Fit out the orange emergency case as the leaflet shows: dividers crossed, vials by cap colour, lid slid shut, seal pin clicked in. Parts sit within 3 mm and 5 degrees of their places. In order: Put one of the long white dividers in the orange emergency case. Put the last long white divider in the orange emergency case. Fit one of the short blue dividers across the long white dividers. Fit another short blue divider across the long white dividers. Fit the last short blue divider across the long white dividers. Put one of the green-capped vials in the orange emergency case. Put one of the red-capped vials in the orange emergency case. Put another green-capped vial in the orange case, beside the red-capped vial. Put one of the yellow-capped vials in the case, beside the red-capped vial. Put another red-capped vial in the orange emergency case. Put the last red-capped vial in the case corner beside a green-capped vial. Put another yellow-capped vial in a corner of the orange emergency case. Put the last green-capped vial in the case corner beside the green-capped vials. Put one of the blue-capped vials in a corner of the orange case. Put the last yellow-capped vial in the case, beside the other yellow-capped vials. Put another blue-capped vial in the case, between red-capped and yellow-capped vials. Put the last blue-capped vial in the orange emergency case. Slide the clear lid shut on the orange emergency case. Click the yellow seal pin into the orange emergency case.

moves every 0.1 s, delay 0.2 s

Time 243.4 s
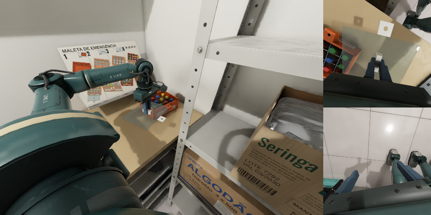C536 R527714150500600500412500548110e501589142 L489590369501600499442500419013e421543337 E546535

L560500527501516500500e560496524
L556503525501514500500e559498518
L542508520501511499500
L526512513501507499500
L510510506
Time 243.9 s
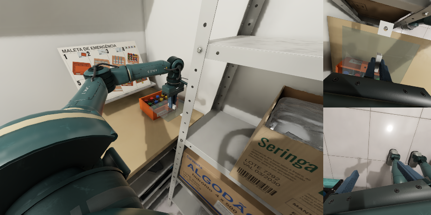C536 R527714150500600500412500548110e501589142 L520593382501600499422500437013e451542349 E546535

L503504503
hold
hold
L498505500
L497510501
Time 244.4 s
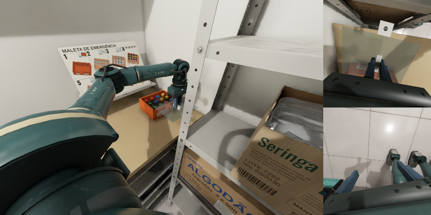C536 R527714150500600500412500548110e501588142 L521595383501600500421501438013e454542349 E546535

L496511503
L497509504
L498507503
L498505502
hold
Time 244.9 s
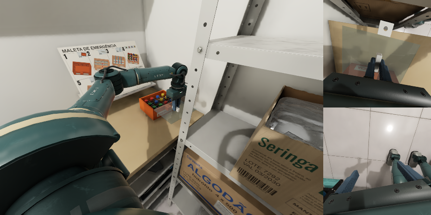C536 R527714150500600500412500548110e501588142 L520600384501600500421501438013e453544349 E546535

L499501501
L498501503
L496501505
L494501507
L493501508
